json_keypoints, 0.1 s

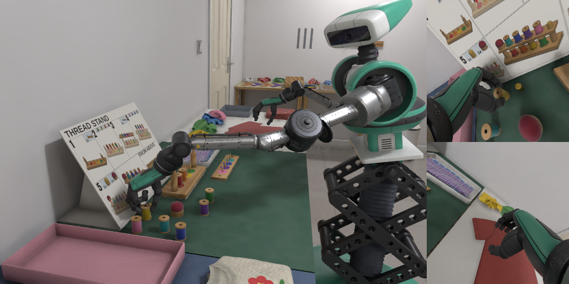R 451 -293 113, 27 -1 -96, 96 -5 27, 47, tips 14 16 124, 21 78 125, 4 78 125, -13 78 122, -28 80 110. L 701 522 36, 0 0 -100, -98 -18 0, 19, tips 16 -29 124, 23 -64 125, 6 -63 125, -10 -40 59, -21 -40 54. Base. Camera 331 1307 496, 21 -93 -30, -97 -22 1
{"right": {"points": [418.7, -291.4, 228.2, 418.7, -290.9, 103.6, 483.1, -294.2, 121.6], "thumb": [14.4, 15.8, 124.3], "index": [20.8, 77.6, 125.1], "middle": [4.2, 77.9, 125.1], "ring": [-12.5, 78.1, 121.9], "little": [-27.8, 79.6, 109.6]}, "left": {"points": [700.8, 522.3, 156.2, 682.3, 518.7, 36.1, 720.4, 525.7, 36.3], "thumb": [15.6, -29.4, 124.1], "index": [23.4, -63.8, 125.0], "middle": [6.1, -62.6, 125.2], "ring": [-9.9, -39.8, 59.0], "little": [-21.1, -40.0, 53.6]}, "base": [0.0, 0.0, 0.000]}

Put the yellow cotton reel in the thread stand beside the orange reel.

{"right": {"thumb": [14.5, 15.6, 124.3], "index": [20.8, 77.7, 125.1], "ring": [-12.5, 78.7, 121.9], "little": [-27.8, 79.4, 109.6]}, "left": {"points": [701.0, 522.3, 156.7, 689.7, 520.0, 36.7, 713.4, 524.4, 36.8], "thumb": [16.6, -50.4, 117.1], "index": [21.9, -53.8, 122.0], "middle": [6.1, -51.6, 121.2], "ring": [-9.9, -40.9, 56.7], "little": [-21.1, -41.0, 51.6]}, "base": [0.0, -0.3, 0.000]}
